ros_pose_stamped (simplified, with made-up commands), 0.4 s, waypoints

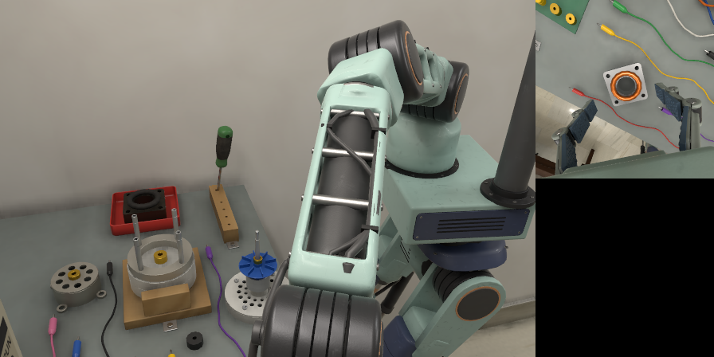R 341 616 120, 2 4 -100, 84 -54 -1, 112. Base. Camera 385 810 642, -6 -86 -51, -100 7 0
pose: {position: {x: 0.3406, y: 0.6160, z: 0.1198}, orientation: {x: -0.877, y: -0.481, z: -0.017, w: 0.013}}
gripper: {position: 0.1116}
base: {forward: 0.0000, left: 0.0000, turn_left: 0.000}

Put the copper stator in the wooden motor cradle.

pose: {position: {x: 0.3409, y: 0.6168, z: 0.1077}, orientation: {x: -0.878, y: -0.478, z: -0.021, w: 0.017}}
base: {forward: 0.0001, left: -0.0001, turn_left: 0.000}
